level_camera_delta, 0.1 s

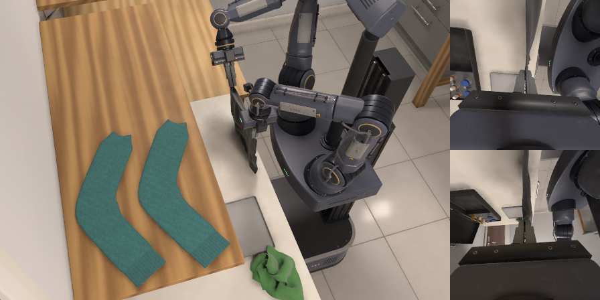R 65 1218 1141, 21 71 -67, 95 0 30, 2. L 135 1217 918, -3 99 10, 95 0 30, 2. Base. Camera 1466, 3 82 57, 100 -3 0

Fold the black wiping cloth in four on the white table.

R479520494500500500498 L480520493500500500498 B500500500
